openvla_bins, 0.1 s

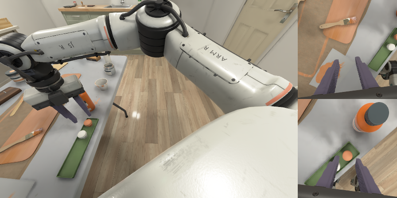R -277 70 408, 0 66 75, 81 -44 39, 42. L -454 110 213, 0 66 75, 80 -45 40, 42. Base. Camera 437, 0 -66 -75

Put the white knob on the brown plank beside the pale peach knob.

128 133 134 128 128 128 84 128 128 128 128 128 128 84 128 128 128
